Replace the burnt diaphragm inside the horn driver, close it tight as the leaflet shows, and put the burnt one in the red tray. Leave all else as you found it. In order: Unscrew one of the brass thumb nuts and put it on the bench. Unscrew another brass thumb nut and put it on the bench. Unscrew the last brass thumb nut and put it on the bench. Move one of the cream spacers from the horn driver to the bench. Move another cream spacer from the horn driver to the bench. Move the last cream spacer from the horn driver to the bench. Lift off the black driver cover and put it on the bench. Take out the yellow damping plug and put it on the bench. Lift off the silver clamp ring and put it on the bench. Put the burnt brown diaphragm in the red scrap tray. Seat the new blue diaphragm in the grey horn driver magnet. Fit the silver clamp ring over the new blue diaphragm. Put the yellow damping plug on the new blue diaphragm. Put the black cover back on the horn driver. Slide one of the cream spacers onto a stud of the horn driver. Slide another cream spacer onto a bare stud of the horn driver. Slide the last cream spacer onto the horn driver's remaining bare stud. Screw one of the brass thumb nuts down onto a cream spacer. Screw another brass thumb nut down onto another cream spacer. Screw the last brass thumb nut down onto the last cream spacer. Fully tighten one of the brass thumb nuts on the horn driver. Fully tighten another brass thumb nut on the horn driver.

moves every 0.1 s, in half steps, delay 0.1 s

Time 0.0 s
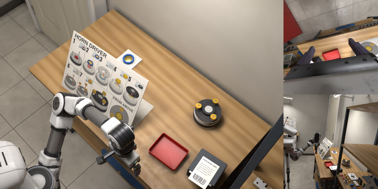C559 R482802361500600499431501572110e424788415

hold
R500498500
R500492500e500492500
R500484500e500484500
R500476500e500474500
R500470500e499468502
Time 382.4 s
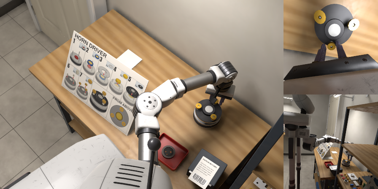C559 R578829440500600500405500531032e502756392

R498498500500464500500
R500500500500422500500
R500500500500396500500
R500500500502390500500
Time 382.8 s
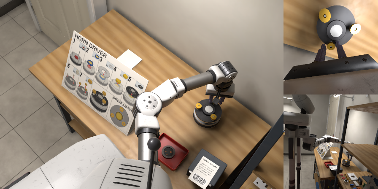C559 R577829440500600500400500496032e502756392

R500500502502388500500
R500500500502388498500
R500500500502388498500
R498500500500388498500
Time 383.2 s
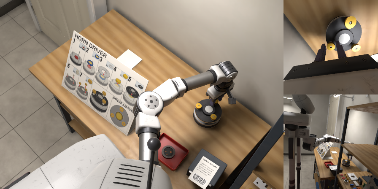C559 R577829440500600500431500427032e502754392

R500500500500386500500
R500500500500386500500
R502500500502388500500
R500500500502388498500
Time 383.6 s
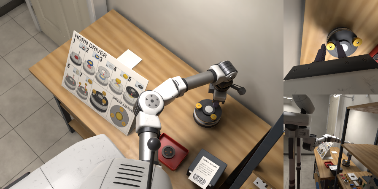C559 R577829440500600499503499400032e503753392

R500500500502388498500
R500498500502388500500
R500500500500388500500
R500500500500390500479
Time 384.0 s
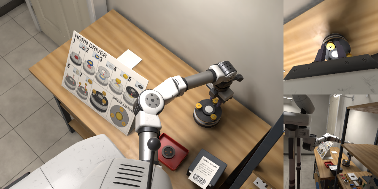C559 R577829440500600500566500425032e503751392

R498500502500422500500
hold
R500500500
R502500500502500500500
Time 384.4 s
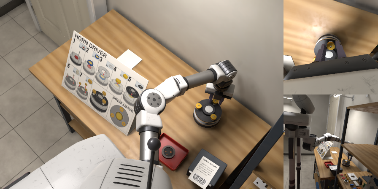C559 R577829440500600499595500469025e504750392

hold
R500500500500502500500
R500500500500528500500
R500500500500564500500
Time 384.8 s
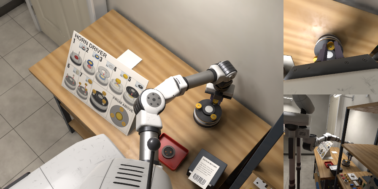C559 R577829440500600500595500468023e504750392

R502500498500586500500
R502500498498592500500
R500500498498590500500
R500500500498592502500
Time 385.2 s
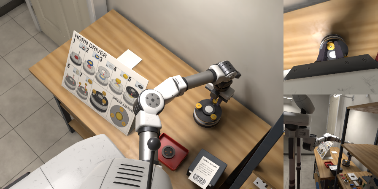C559 R577829440500600500561500421023e503751392

R500500500498600502500
R500500500498608502500
R502500500498614500500
R500500500498614500500
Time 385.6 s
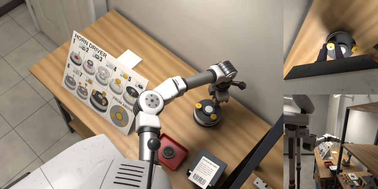C559 R577829440500600500495500400023e503753392

R500500500498604500500
R500500500498588502500
R502500500498556502500
R502500500498526500500
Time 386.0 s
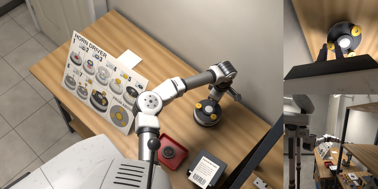C559 R577829440500600500438500422023e502754392

hold
hold
R500500500500536500500
R500500500500570500500
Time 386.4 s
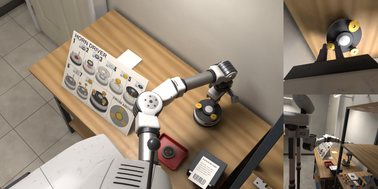C559 R577829440500600500429500430023e502755392

R500500500500570500500
R502500500500546502500
R502500500500524502500
hold
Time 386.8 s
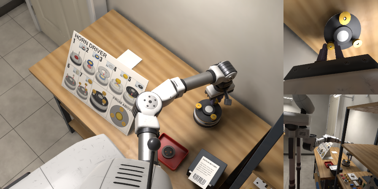C559 R577829440500600500407500463023e502755392

hold
hold
R500500500498512500500
R500500500498522500500
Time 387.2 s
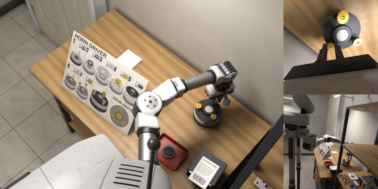C559 R577829440500600500406500465023e502755392

R500500500500522500500
R500500500500516500500
R500500500500510500500
hold
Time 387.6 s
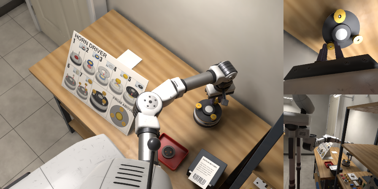C559 R577829440500600500403500476023e502755392

hold
R500500500500504500510
hold
hold
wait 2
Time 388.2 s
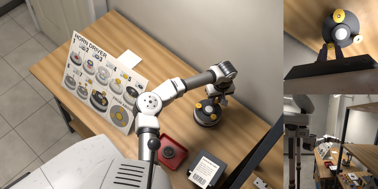C559 R577829440500600500403500477023e502755392

hold
R500492500
R500478500
R489468496500476500500
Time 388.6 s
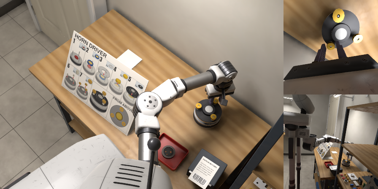C559 R577828440500600500402500479033e502755392

R472470491500436500500
R446480483500400500503
R421492475500382500500
R416504472500378500500
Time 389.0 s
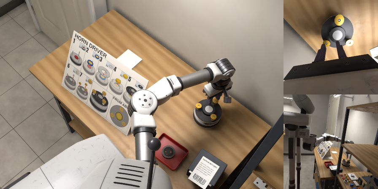C559 R572823438500600500417500444033e496751392

R435512477500382498500
R463514486500408498500
R485510494500452500500
hold
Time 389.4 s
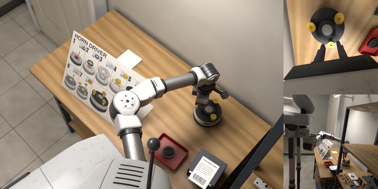C559 R559825434500600500485500401036e482747389

hold
R500500500500500500500
hold
hold
R498508502
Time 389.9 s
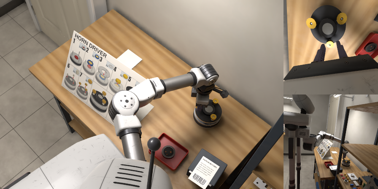C559 R559825433500600500487500401036e483747389

R497518505
R499520504
R500516502500500500476
R500510500
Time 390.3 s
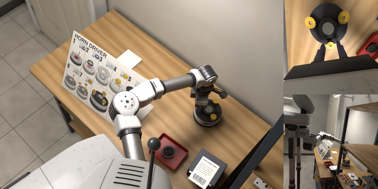C559 R558828434500600500487500401036e483749389

hold
hold
hold
hold
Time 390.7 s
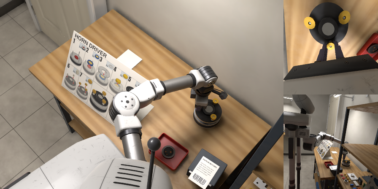C559 R558829434500600500487500401023e483749389

R500500500500506500500
R500500500500542500500
R500500500498582500500
R500500500498604502500
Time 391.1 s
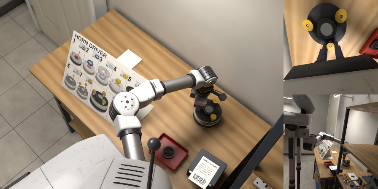C559 R558829434500600500470500405023e483749389

R500500498498606502500
R500500498498596502500
R500500498498580500500
R500500498498548500500
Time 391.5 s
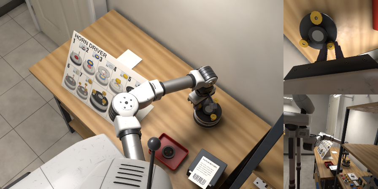C559 R558829434500600501416500446023e482751389

hold
hold
hold
R500500498500516502500
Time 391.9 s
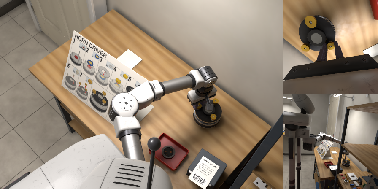C559 R558829434500600500409500457023e482752389

R500500498498528502500
R500500498498528502500
R500500498498518500500
R500500498500510500500
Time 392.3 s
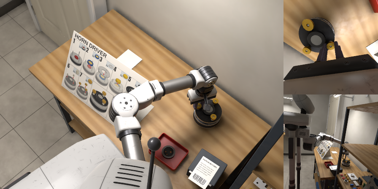C559 R558829434500600500404500471023e482752389

hold
hold
R500500498500504500510
hold
hold
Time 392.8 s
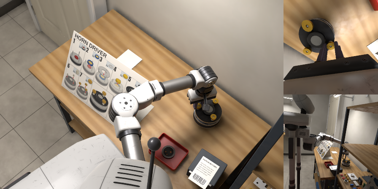C559 R558829434500600501404500473023e482752389

hold
hold
hold
R500498500
R500484500
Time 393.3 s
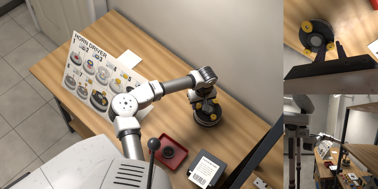C559 R558829434500600500403500474033e482752389

R502470498500492500503
R516468487500458500500
R532476472500418500500
R555488454500394500500
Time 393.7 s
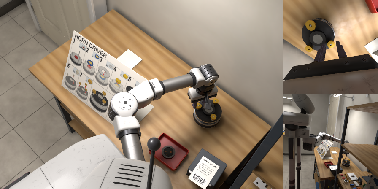C559 R560824432500600500410500457036e483748389

R565496442500384500500
R558508447500384500500
R540514463502392500500
R519514482502430498500
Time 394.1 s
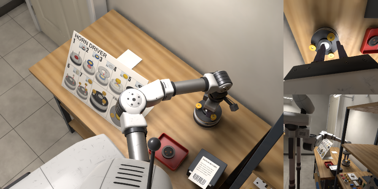C559 R571823422499600500467500406036e491745390

R509506492500470498500
hold
hold
hold
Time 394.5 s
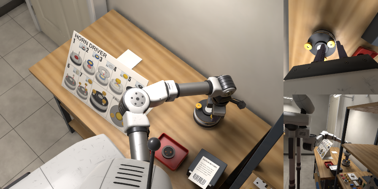C559 R573825421500600500489500401036e491745390

R498508500
R496518499
R498522498
R500516500500500500476
R500508500
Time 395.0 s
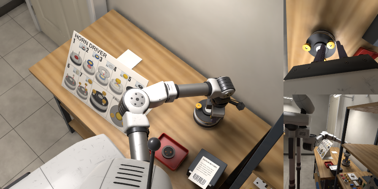C559 R573828421500600499489499401036e491747391

hold
hold
hold
hold
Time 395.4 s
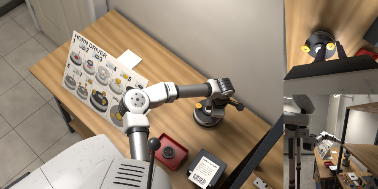C559 R573829421500600500489500401023e491747391

R500500500
hold
R500500500500506500500
R500500500500542500500
R500500500500582500500
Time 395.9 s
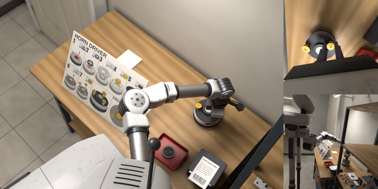C559 R573829421500600500478500402023e491747391

R500500500500604502500
R500500500500606502500
R500500500498594502500
R500500500498578500500
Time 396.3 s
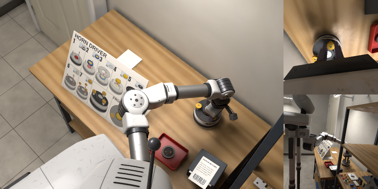C559 R573829421500600500425500434023e490749391

R500500500498548500500
hold
hold
hold
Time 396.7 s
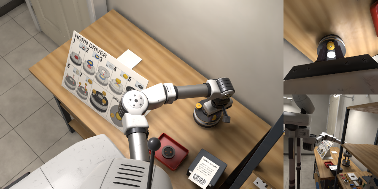C559 R573829421500600500410500456023e490750391

R500500500500530502500
R500500500500554502500
R500500500500554500500
R500500500500536500500
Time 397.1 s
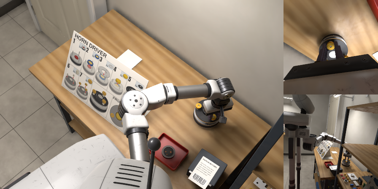C559 R573829421500600500403500477023e490750391

R500500500500518500500
hold
hold
R500500498500504500510
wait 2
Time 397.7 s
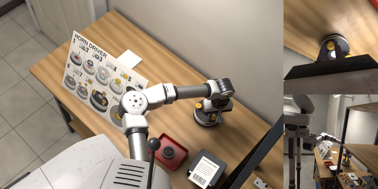C559 R573829421500600500401500488023e490751391

hold
R500498500
R500482500
R500458500500500500540
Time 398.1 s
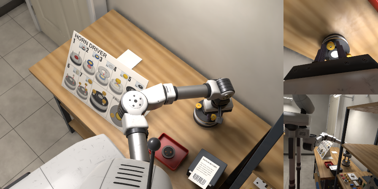C559 R573828420500600500401500489033e490751391

R497426494500500500540
R491404485500500500540
R485394474498500500540
R480400465498500500537
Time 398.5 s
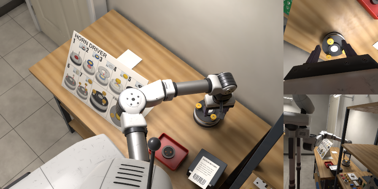C559 R572813419500600500401500489073e486741389

R480426465
R483454470
R489480484
hold
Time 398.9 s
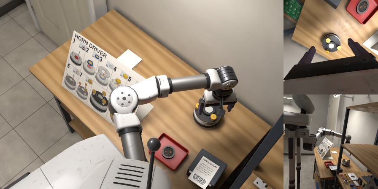C559 R568799412500600500401500489110e482734386

hold
hold
hold
hold
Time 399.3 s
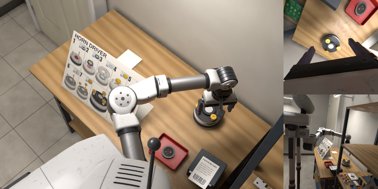C559 R568799412500600500401500489110e482734386

hold
hold
hold
hold
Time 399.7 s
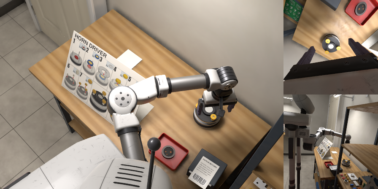C559 R568799412500600500401500489110e482734386

done
